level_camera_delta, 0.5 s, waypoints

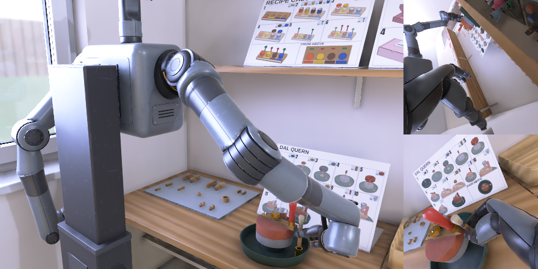R 304 525 905, -60 44 67, 80 26 55, 0, tips 17 34 123, 24 54 124, 6 45 63, -14 43 56. L -373 500 1177, 33 -32 89, -89 22 41, 96, tips 17 13 122, 29 -106 123, 6 -107 125, -18 -107 121. Base. Camera 614, 0 23 97, 100 0 0

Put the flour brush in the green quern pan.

R501510501499500500500t506519493i499483492m500500500r500500500 Li500500500m500500500 B500500500
